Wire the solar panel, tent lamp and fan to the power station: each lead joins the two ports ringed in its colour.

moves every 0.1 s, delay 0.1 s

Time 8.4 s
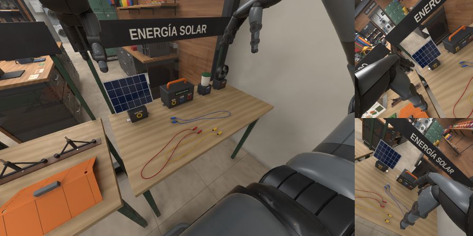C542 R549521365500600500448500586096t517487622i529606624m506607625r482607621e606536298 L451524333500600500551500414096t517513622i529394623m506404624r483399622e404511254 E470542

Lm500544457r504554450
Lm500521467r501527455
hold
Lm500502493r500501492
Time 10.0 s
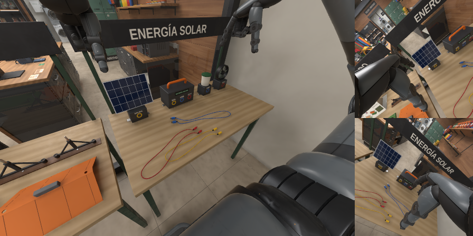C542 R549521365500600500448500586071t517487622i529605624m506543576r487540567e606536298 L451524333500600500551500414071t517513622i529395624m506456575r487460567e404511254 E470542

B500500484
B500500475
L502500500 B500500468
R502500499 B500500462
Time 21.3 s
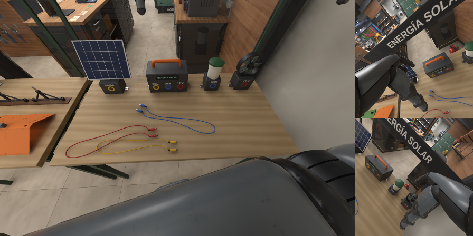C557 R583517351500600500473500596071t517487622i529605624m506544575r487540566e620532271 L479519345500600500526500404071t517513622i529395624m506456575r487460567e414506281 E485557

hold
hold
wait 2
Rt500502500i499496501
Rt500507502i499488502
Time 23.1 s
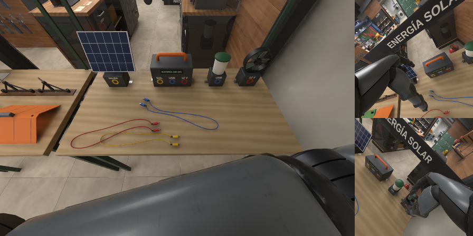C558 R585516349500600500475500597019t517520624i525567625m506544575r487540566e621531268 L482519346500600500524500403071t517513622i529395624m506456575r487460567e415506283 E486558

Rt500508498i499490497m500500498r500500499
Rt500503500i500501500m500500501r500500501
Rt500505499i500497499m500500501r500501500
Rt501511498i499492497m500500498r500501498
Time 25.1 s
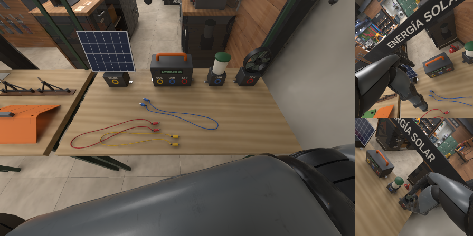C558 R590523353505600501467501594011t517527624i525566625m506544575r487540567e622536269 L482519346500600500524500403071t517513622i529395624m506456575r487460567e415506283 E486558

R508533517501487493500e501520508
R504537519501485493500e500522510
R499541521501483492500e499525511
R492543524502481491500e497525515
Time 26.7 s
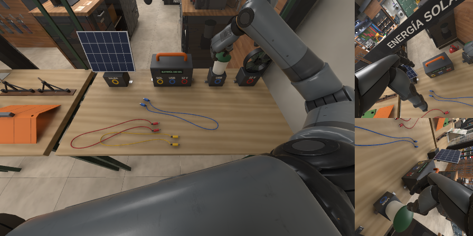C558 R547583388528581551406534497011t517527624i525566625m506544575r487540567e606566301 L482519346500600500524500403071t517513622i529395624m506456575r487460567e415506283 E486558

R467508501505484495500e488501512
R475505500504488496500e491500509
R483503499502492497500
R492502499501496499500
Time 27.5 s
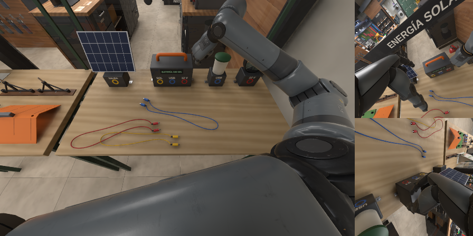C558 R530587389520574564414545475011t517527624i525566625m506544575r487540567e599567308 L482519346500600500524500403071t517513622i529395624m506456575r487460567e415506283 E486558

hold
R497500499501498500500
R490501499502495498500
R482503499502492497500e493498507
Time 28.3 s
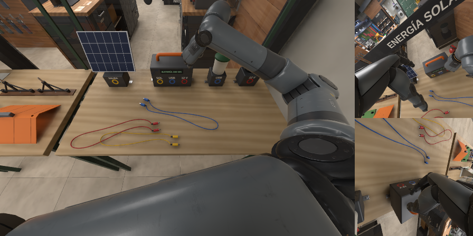C558 R517589388510567573426555460011t517527624i525566625m506544575r487540567e595566312 L482519346500600500524500403071t517513622i529395624m506456575r487460567e415506283 E486558

R448508488510473489500e477493517
R443509484512470487500e474490518
R440511479513467486500e472487518
R440512475514464484500e470485517
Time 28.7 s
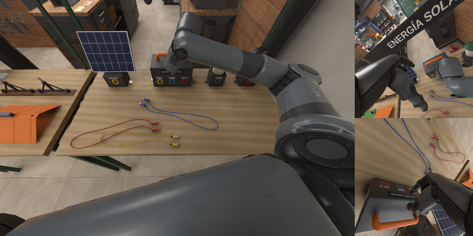C558 R492593382488555583459573445011t517527624i525566625m506544575r487540567e585562319 L482519346500600500524500403071t517513622i529395624m506456575r487460567e415506283 E486558

R443513471516463483500e468481516
R447516468517462482500e468479514
R453519466517461480500e467477512
R460521465517461478500e465475510
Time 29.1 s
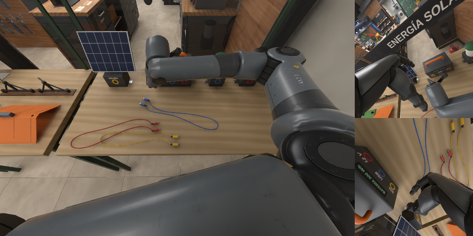C558 R467599370454543578511590457011t517527624i525566625m506544575r487540567e571554326 L482519346500600500524500403071t517513622i529395624m506456575r487460567e415506283 E486558

R469523467517462477500e468473507
R478524471517463476500e470472504
R487525475517464476500e471471501
R495525481516467476500e474473499
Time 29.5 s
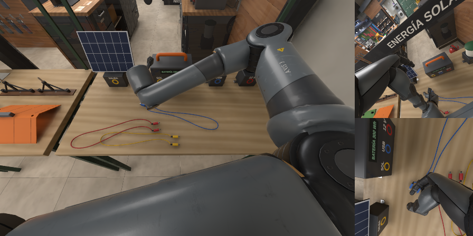C558 R454609355430546555556583502011t517527624i525566625m506544575r487540567e556543329 L482519346500600500524500403071t517513622i529395624m506456575r487460567e415506283 E486558

R502523486515470476500e475474497
R508521491513473477500e477474495
R512518497512477479500e480476494
R513514501511480481500e481480493
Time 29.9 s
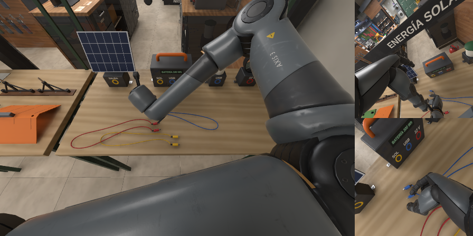C558 R455620350429562535570554546011t517527624i525566625m506544575r487540567e545531328 L482519346500600500524500403071t517513622i529395624m506456575r487460567e415506283 E486558

R513510503509484483500e486484494
R513507504507488486500e489486494
R511505504506491490500e491489495
R507503503504494493500
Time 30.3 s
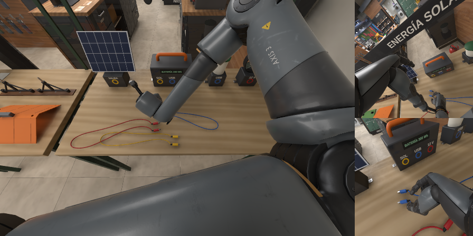C558 R461624351438573528567530568011t517527624i525566625m506544575r487540567e538523325 L482519346500600500524500403071t517513622i529395624m506456575r487460567e415505283 E486558

R503501501
hold
R500500500500500500500
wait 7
R491505505500497500500
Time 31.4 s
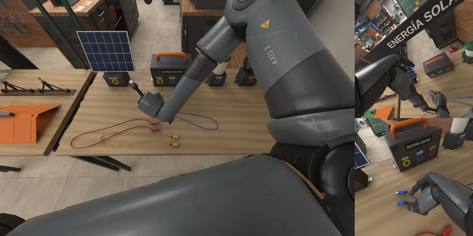C558 R463625352440575528565526571011t517527624i525566625m506544575r487540567e537522325 L482519346500600500524500403071t517513622i529395624m506456575r487460567e415506283 E486558

R483510510500495500500
R482513510500495500500
R486513508500495500500
R492513505
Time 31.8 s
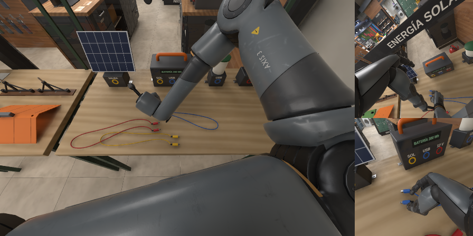C558 R457629355439576524561526575011t517527624i525566625m506544575r487540567e534525325 L482519346500600500524500403071t517513622i529395624m506456575r487460567e415506283 E486558

R497511501
R499509500500500500500
R500507500
R500507500
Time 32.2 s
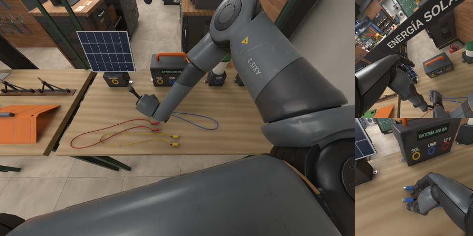C558 R455634356438576523559526576011t517527624i525566625m506544575r487540567e531530326 L482519346500600500524500403071t517513622i529395624m506456575r487460567e415506283 E486558

R500506500
R500505499i500501500
Rr500501500
hold
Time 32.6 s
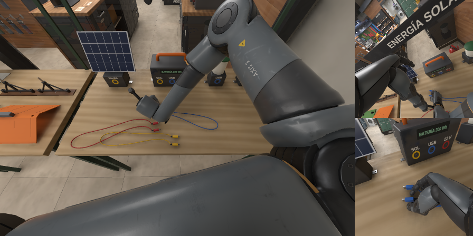C558 R455635356438575523559525577011t517527624i525565625m506544575r487540567e531531326 L482519346500600500524500403071t517513622i529395624m506456575r487460567e415506284 E486558

R500505499i500502500
Rt500504500i500499501
R500502498t500506500i500497501
R500499498
R500499498t500506500i500493500
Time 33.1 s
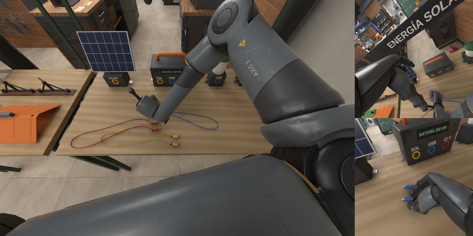C558 R455635356439575523559525576006t517531624i525564626m506544575r487541567e531531326 L482519346500600500524500403071t517513622i529395624m506456575r487460567e415506284 E486558

Rt500505500i499493500
Rt500505500i499493500
Rt500505499i499492499
Ri499493498m500500499
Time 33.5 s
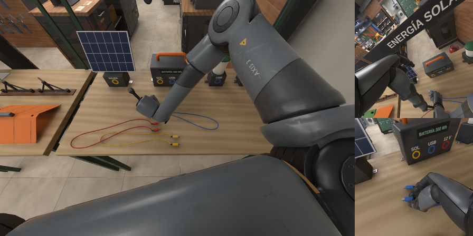C558 R455634355439576523559525576000t517535624i524558626m506544575r487541567e531530326 L482519346500600500524500403071t517513622i529395624m506456575r487460567e415506283 E486558

Rt501510497i499489496m500500497r500500498
Rt502513496i499487495r500500497
R500499500m500500497
R500496500m500500497r500500497
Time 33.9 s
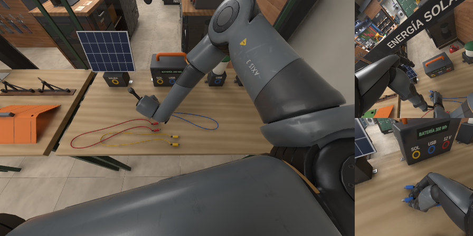C558 R455634355439576523559526576000t516536624i524555626m506544573r487541565e531530326 L482519346500600500524500403071t517513622i529395624m506456575r487460567e415506283 E486558

R500493500t502512497m500500497r500500497
R500489500
R500484500m500500497r500500497
R500478500
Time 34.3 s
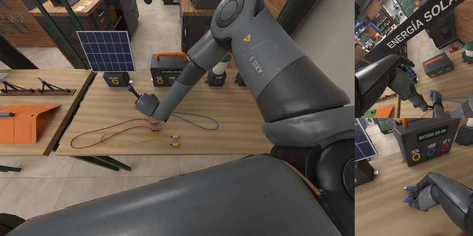C558 R455631355438576523559526576000t515536624i524556626m506544569r487541562e532528325 L482519346500600500524500403071t517513622i529395624m506456575r487460567e415506283 E486558

R500474499
R500474500m500500497r500501497
R500478500
R500488500
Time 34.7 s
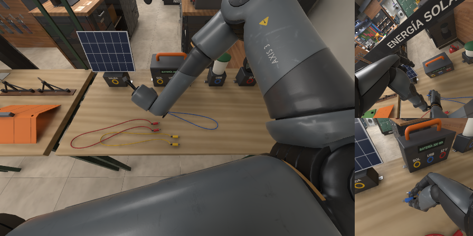C558 R455620356438575523559526576000t515536624i524556626m506544566r487541559e535520324 L482519346500600500524500403071t517513622i529395624m506456575r487460567e415506283 E486558

R500496500m500501498r500501498
hold
hold
R503499500497502503500t504514495i499486494 L499508500498500499500t500497501i499508502
R507497500494505507500t504520493i498479491r500500501 L497516500496500497500t500492502i499513502
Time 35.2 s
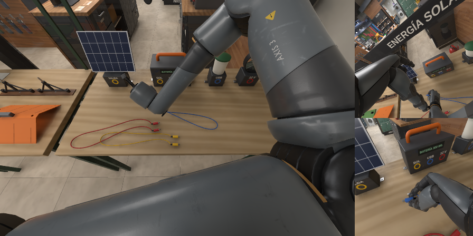C558 R455618355438575522559526576000t515536624i524556626m506545564r486542556e535518323 L482519346500600500524500403071t517513622i529395624m506456575r487460567e415506283 E486558

R511497500492507510500t504523491i498477489 L495523501494499496500t500488502i499516499
R512497500491508511500t505522491 L494527502493499495500t500490501i499512496
R513497500490509512500 L494530502493500495500t500490498i499510490
R512496500490509512500t508521492r500500499 L493531502492500495500t500490493i499511486
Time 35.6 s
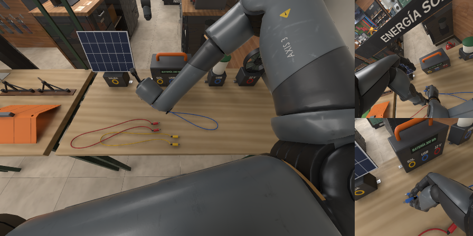C558 R459617355431569521562542567000t512538623i524554625m506545564r486543557e544518324 L480528346505600492525491404051t517502624i527412623m506456575r487460567e411511285 E486558

R512497500490508512500 L493532502492500495500t500489488i499510488
R513498501490508512500 L494532503492499495500t500488486i499510493
R513499501490509512500 L494532504492499495500t500490489i499509498
R512498502491509513500 L494532505493500495500t500490494i499505499
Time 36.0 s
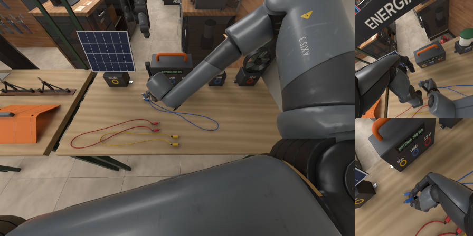C558 R464615355422559521560562550000t512538623i524555625m506545564r486542556e557521325 L478542347513597480524478406031t517488613i527425609m506456575r487460567e407519286 E486558

R512499502490509513500 L494533505493500495500t500490498i499505500
R512500503490508512500 L494532505493499495500t500495500i500504500
R512500504490508512500 L494532505493499495500t500498500
R513501504490509512500 L494532506493500495500t500499500
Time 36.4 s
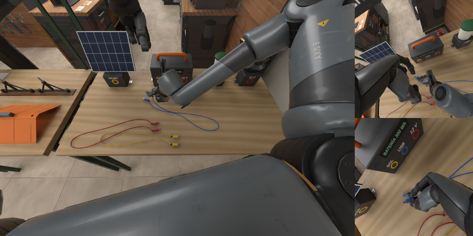C558 R469614356415546524552579532000t512538623i524555625m506545564r486542556e569525324 L475556349520593470523466409016t517477608i526432609m506456575r487460567e403528287 E486558

R513502505490509512500t509521492i498477489 L494532507493500495500t500498500
R512503506491508512500 L495532508493499495500t500496500
R512504507491508512500 L495532508494499496500t500499499i500502499r500500499
R512505507490509513500 L494532508494500496500t501496498i500506498m500500498r500500498
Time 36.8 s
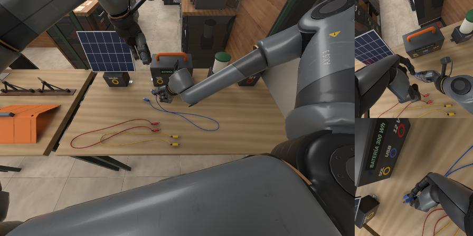C558 R474615359411534530540591513000t513538623i524555625m506545564r486542556e579530322 L473570351528587460520454413013t517475608i526434609m506456575r487460567e402537288 E486558

R511505508490509513500 L494531509494500496500t500500499i500501500m500500501r500499500
R511505509490508512500 L495532509494499496500t500496499i500503499m500500499r500500499
R511506510491508512500 L495531509494499496500t499500501i500496501m500500501r500500501
R511507511490509512500 L495531509494499496500
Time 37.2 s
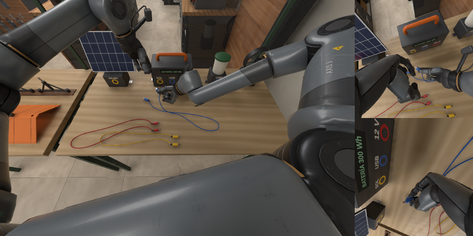C558 R479616363410523538522597494000t513538623i524555625m506545564r486542556e587537319 L471584355533581452517445418010t518473606i525437608m506456574r487460566e402544289 E486558

R512508512490509512500 L495532510494499496500t500501501
R512507512490509513500 L495532510495500496500
R511508512491508513500t510521492 L495531510495500496500
R511509513491508512500 L495531510494499496500
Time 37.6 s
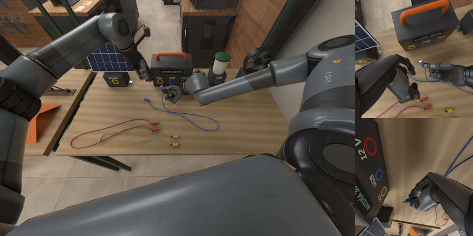C558 R484619368413513548502597478000t513538623i524555625m506545564r486542556e593545316 L469598359538575445514437424011t517473607i526434609m506456575r487460567e406552291 E486558

R511509513490509512500 L496530510495499496500
R511509513490509512500 L496529510495500496500
R511509513491508512500 L496525508496500497500
R510509513492507511500 L497521507497499498500
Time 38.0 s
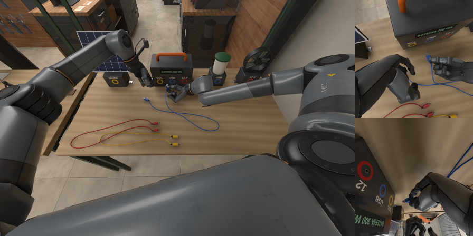C558 R489623374418505557480592465000t515537623i524555626m506545564r486542556e597553313 L467611363543567439510429430011t517473608i526434609m506456575r487460567e412559294 E486558

R508507510493506509500 L497516506498499498500
R505505507495505506500 L498512504498500499500
R502502503498503503500 L499506502
L500501500500500500500
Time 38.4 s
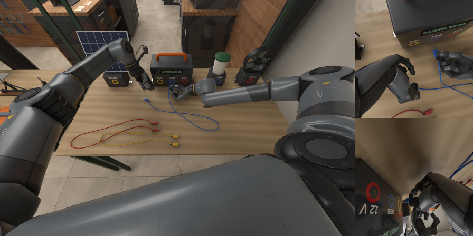C558 R493626379424501565465584458000t515537623i524555626m506545564r486542556e598559311 L466618366545563437509426433011t517473608i526434609m506456575r487460567e418563295 E486558

L500499500
hold
hold
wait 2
R501501503497499499500
